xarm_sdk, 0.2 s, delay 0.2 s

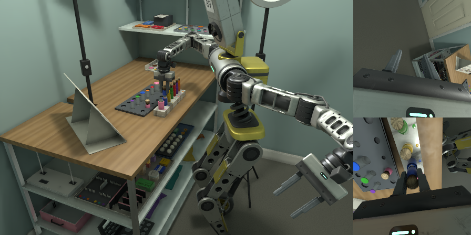R 330 -281 929, 0 0 -100, -89 45 0, 25. L 63 757 1089, 71 4 -70, 45 -80 41, 50. Base. Camera 360 1239 1606, -6 -87 -49, -100 7 0
right.set_servo_cartesian([330.4, -280.8, 929.1, 180.0, -0.1, -116.8])
right.set_gripper_position(191)
left.set_servo_cartesian([62.7, 757.0, 1088.9, 149.8, -36.0, 48.3])
left.set_gripper_position(389)
base.move(0.0, 0.0, 0.0)

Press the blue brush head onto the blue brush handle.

right.set_servo_cartesian([329.9, -282.2, 906.5, 179.9, -0.1, -116.8])
right.set_gripper_position(1)
left.set_servo_cartesian([62.8, 757.0, 1088.7, 149.8, -36.0, 48.3])
